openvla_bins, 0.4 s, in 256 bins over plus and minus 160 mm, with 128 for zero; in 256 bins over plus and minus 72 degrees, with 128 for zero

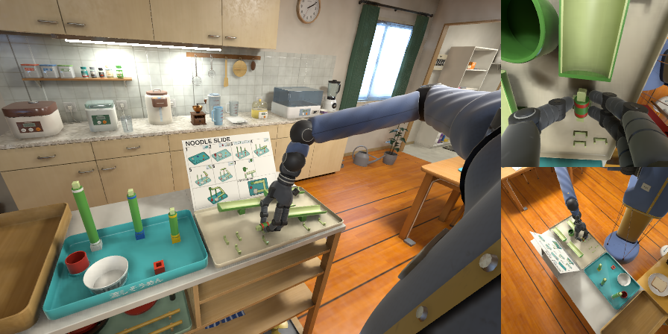R 66 214 851, -31 90 31, 43 42 -80, 25, tips 0 -30 177, 15 17 178, -15 17 179. Base. Camera 595, 5 -90 -44

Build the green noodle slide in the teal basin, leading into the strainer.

128 128 128 128 128 128 11 128 132 126 128 125 127 128 126 126 128 128 128
